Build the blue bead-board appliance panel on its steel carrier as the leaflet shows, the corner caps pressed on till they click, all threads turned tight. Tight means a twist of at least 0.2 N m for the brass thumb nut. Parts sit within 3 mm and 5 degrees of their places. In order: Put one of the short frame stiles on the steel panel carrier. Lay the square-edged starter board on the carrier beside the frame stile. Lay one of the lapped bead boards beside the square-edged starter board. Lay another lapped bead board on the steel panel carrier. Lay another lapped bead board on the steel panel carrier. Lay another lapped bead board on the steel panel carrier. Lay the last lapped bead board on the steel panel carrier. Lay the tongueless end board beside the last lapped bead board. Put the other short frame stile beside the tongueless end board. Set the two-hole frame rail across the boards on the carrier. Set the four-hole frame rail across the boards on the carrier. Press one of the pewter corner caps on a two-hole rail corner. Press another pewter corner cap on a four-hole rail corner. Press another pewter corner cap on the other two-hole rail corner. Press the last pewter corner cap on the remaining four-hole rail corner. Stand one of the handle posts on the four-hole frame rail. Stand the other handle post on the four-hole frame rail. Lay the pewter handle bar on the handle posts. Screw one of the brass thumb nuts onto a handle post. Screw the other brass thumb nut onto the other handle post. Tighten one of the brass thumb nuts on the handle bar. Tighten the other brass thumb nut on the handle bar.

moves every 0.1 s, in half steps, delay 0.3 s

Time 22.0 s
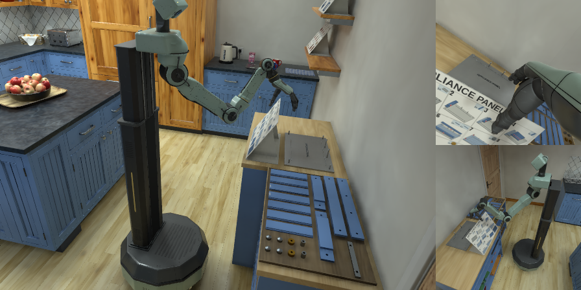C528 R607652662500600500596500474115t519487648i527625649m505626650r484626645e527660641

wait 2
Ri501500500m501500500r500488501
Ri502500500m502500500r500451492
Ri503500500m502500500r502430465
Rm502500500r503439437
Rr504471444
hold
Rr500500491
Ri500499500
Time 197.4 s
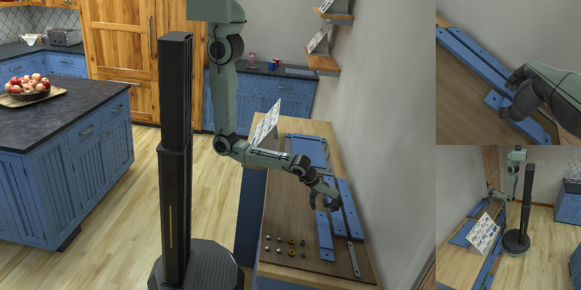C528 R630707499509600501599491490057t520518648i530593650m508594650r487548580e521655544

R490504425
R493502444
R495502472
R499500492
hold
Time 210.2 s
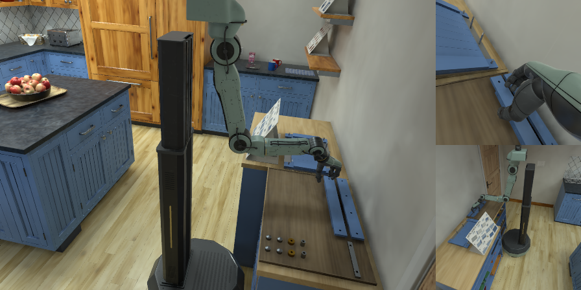C528 R653708561508600504592491537057t519518649i531594650m508594650r487548580e536653547

R503500455498536498500
R502502451498534500500
R503502447498534500500
R504500439498530500500
R505500432498522500500
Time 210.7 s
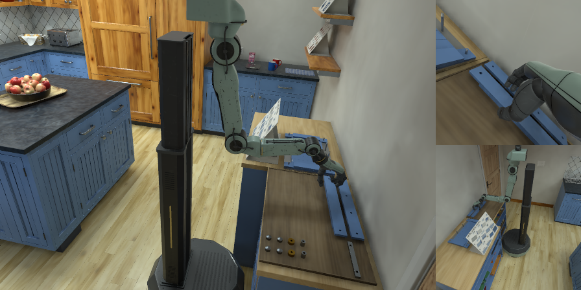C528 R653708549509600501600491503057t519518649i531594650m508594650r487548580e532654547

R503500435498512500500
R501500447
R501500471
hold
hold
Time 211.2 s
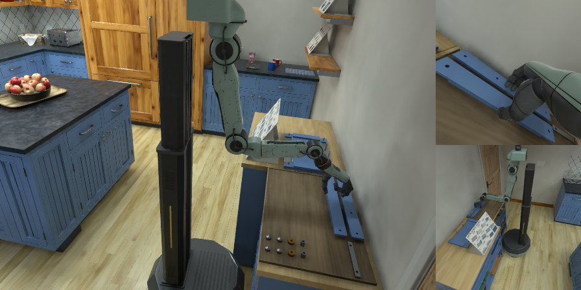C528 R654708532508600498598491480057t519518649i531594650m508594650r487548580e534654546

hold
R498512500
R494524501
R494528501
R496526501
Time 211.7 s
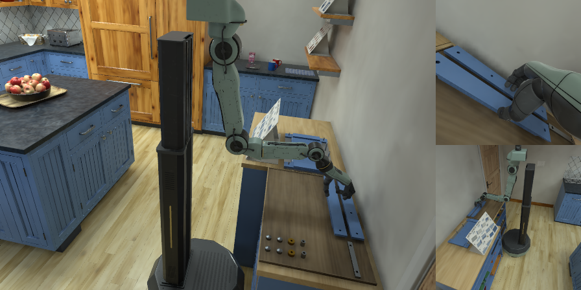C528 R654708528508600498598491480057t519518649i531594650m508594650r487548580e534654545

R498522500
R498518500
R498512500
R498508500
R496502501
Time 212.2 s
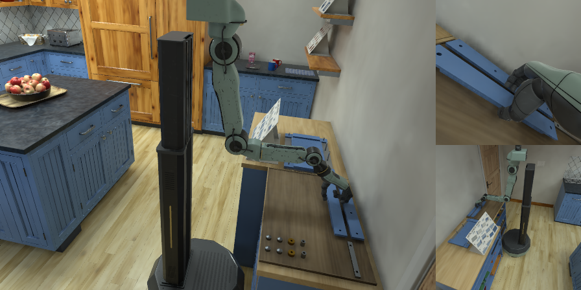C528 R653715529508600498598491480057t519518649i531594650m508594650r487548580e533654545

R492500501
R488500502
R490500502
R494500501
R500500500i500499500
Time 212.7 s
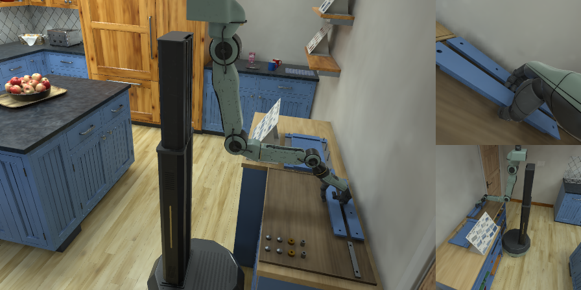C528 R652717529509600498598491480057t519518649i531594650m508594650r487548580e532654545

R506502499
R510502498
R508502499
R502504500
R500502500
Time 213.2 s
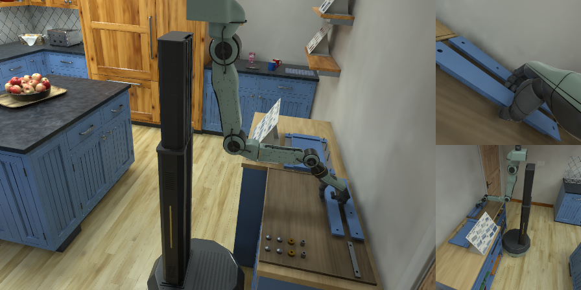C528 R651717529508600498598491480057t519518649i531594650m508594650r487548580e532654545

hold
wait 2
Rt500503500i500496500m500496500
Rt500507500i500492500m500493500
Rt500510500i500490500m500490500
Rt500511500i500494500m500494500
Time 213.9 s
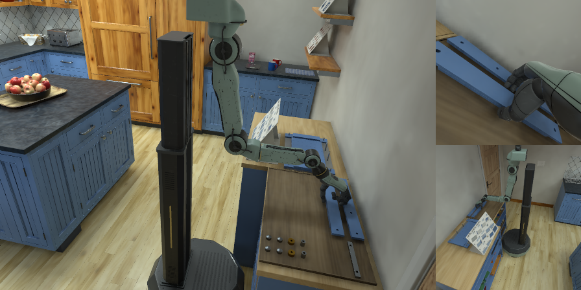C528 R652718529508600498598491480057t519518649i531594650m508594650r487548580e533654545

Rt500504499i500496499m500498499
Rt501518496i499490497m500492497r500501497
Rt503531492i498483496m499486495r500500496
Rt503535490i498482496m499484495
Rt503536490i498481496m499483495r500500497
Rr500500497
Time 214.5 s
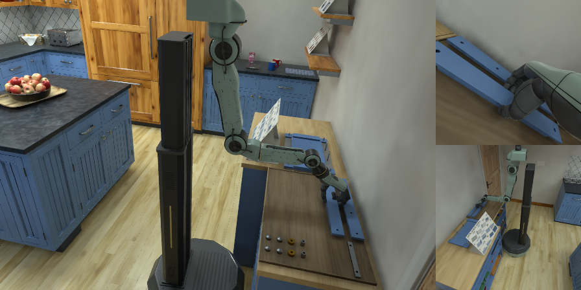C528 R652718529508600498598491480046t519523649i531587650m508587650r487548579e533654545

Ri498480495r500500497
Rr500501497
Ri498481495r500501497
R495488505500502498500
R487466510500504498500r500501497
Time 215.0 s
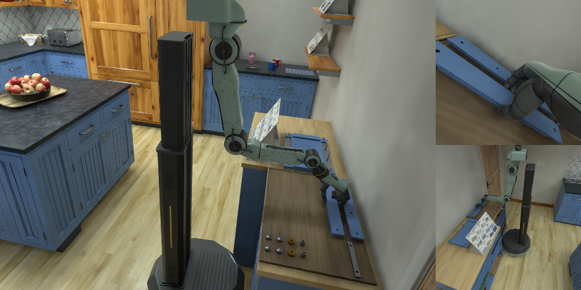C528 R652718529508600498598491480044t519524649i531586650m508586650r487548573e533654545

R477456522500512500500
R467466534502526502500
R462482539500534502500r500501498
R463490536500536500500
R465494534500538500500
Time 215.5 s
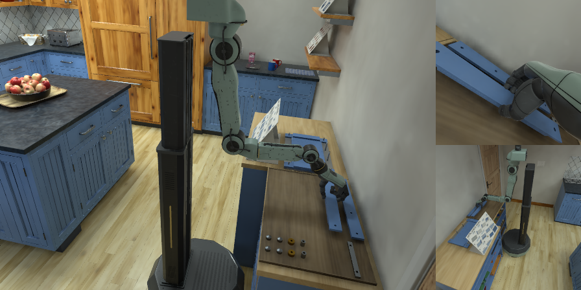C528 R649711532509600497596491472044t519523649i531586650m508586650r487550569e527655547

R467496532500538502500
R469498532500538502500
R469500532500538502500
R469500534500536502500
R467500536500536502500
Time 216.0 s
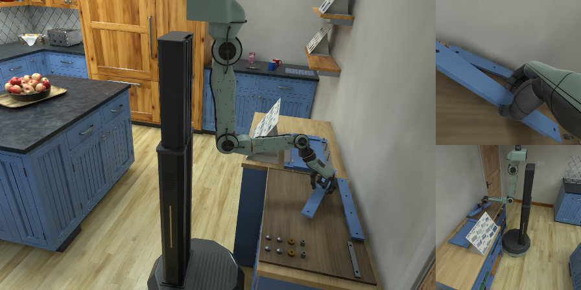C528 R640709541508600495582491444044t519523649i531586650m508586650r487551567e522655549

R464500538500538502500
R458502541500538502500
R456506542500528502500
R460510539500514502500
R470510529
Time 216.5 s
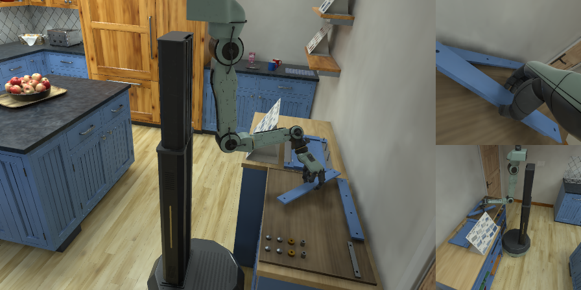C528 R630709550506600493557491418044t519523649i531586650m508586650r487551567e524655551

R486506512
hold
R500500500502500502500t505537489r500501500
hold
hold
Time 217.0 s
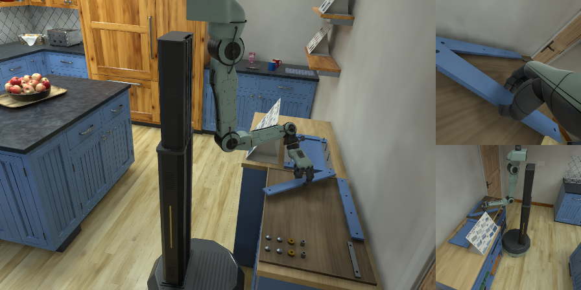C528 R621711559504600492545491411044t519523649i531586650m508586650r487551567e523655552

R500506500503500504500
R500514500
R500518500502502502500
R500516502
R500514502
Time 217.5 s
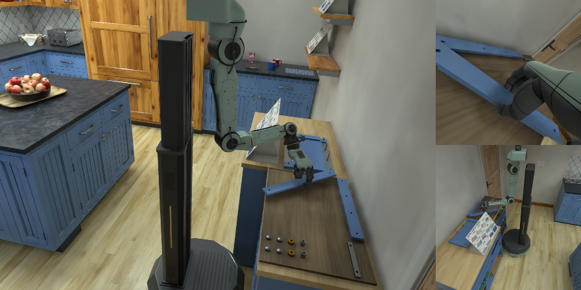C528 R621712559503600494545493411044t520523649i531586650m508586650r487552567e523655553

R500512500
R500510500
R500506500
hold
R500500500
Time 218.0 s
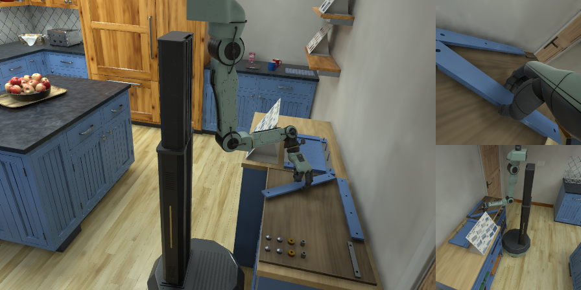C528 R621717559502600495544494411044t520523649i531586650m508586650r487552567e524655553

R500500500
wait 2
Rt501519496i499490498m500492497
R500498500t500501500i500499500m500499500
R500496500t500499500i500501500m500501500
hold
R500496500t500501500i500501500m500501500
R500494500t500500499i500501500m500501500
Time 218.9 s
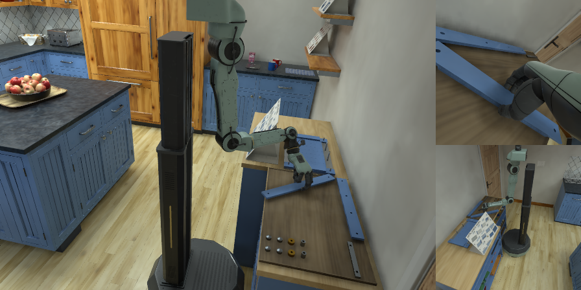C528 R621718559502600495544495411045t520522649i531587650m508587650r487552567e524655553

R500490500t500496500i500505500m500505500r500500501
R500484500t500495500i500506500m500506500r500498505
R500478500t500497500r500499506
R498474498r500499506
R500474500t500501500r500499506
